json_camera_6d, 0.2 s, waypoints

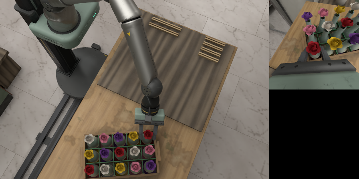R 53 188 991, -4 88 48, -100 -5 2, 42. Base. Camera 1946, 0 -33 -94
{"arm": {"position": [0.053, 0.188, 0.991], "rotation": [-0.041, 0.479, -0.877, -0.998, -0.054, 0.017], "gripper": 0.042}, "base": [0.000, 0.000, 0.000]}

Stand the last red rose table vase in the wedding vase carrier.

{"arm": {"position": [0.053, 0.179, 0.986], "rotation": [-0.041, 0.478, -0.877, -0.998, -0.055, 0.017], "gripper": 0.042}, "base": [0.000, 0.000, 0.000]}
